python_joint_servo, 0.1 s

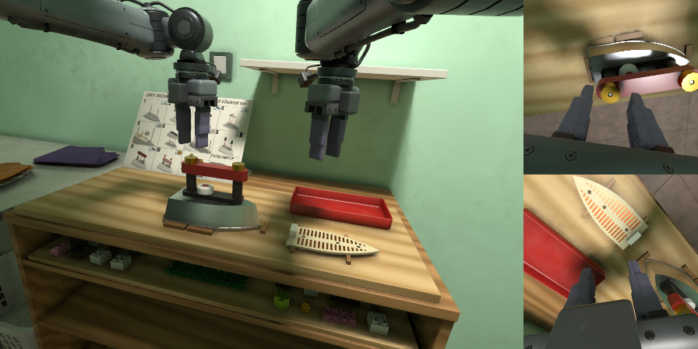R joints -12 9 -20 108 46 -96 100, 335 -216 204, 0 0 -100, -82 57 0, 42. L joints -6 -5 -15 97 -67 -96 -118, 323 61 197, 0 0 -100, -33 -94 0, 42. Torso joints 730. Base. Camera -204 -220 321, 92 22 -31, 25 -97 7
right.servo_j([-0.208, 0.153, -0.351, 1.887, 0.807, -1.670, 1.745])
right.gripper.move(0.042)
left.servo_j([-0.103, -0.082, -0.258, 1.698, -1.177, -1.683, -2.057])
left.gripper.move(0.042)
torso.move(0.730)
base.move(0.000, 0.000, 0.000)

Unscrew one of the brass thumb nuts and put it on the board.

left.servo_j([-0.078, -0.003, -0.338, 1.661, -1.157, -1.601, -1.988])
